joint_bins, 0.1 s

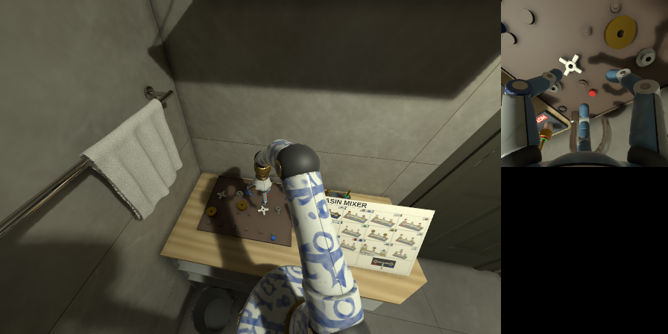R joints -24 49 -1 87 2 45 -2, 544 207 101, -1 0 -100, 91 41 -1, 73, tips 0 -46 147, 38 22 146, -38 22 146. Torso joints 527. Base. Camera 20 165 834, 70 13 -71, 18 -98 0

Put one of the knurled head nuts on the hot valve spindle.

122 132 130 125 128 125 131 135 128 128 128 128 128 128 128 128 128 128 128 128 128
